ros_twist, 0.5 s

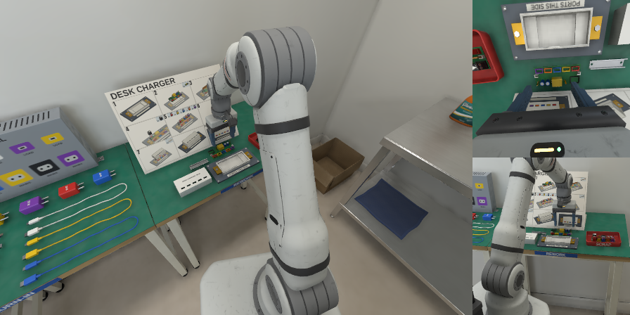R 595 97 852, 2 0 -100, -42 91 -1, 79. Camera 2 138 1390, 66 -11 -74, -16 -99 0

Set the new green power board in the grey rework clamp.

twist: {linear: {x: 0.001, y: 0.003, z: -0.020}, angular: {x: 0.00, y: 0.02, z: -0.03}}
gripper: {position: 0.079}
